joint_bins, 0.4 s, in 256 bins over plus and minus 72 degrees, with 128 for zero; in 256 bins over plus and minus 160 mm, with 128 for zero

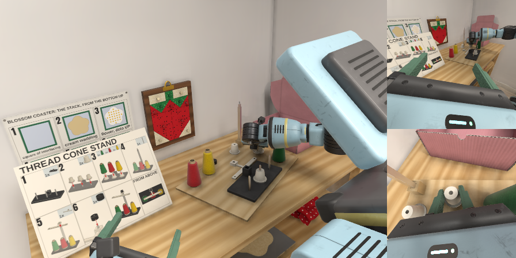R joints 119 10 -94 41 -140 86 95, 774 -289 53, 40 -66 -64, -86 -52 0, 34. L joints 21 49 58 122 120 -69 132, 406 425 265, 72 -69 -7, -68 -68 -27, 110. Torso joints 297. Base. Camera 25 543 633, 77 -49 -40, -56 -82 -8

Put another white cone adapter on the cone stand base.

138 148 131 174 131 142 128 0 128 128 128 128 128 128 128 255 128 128 128 128
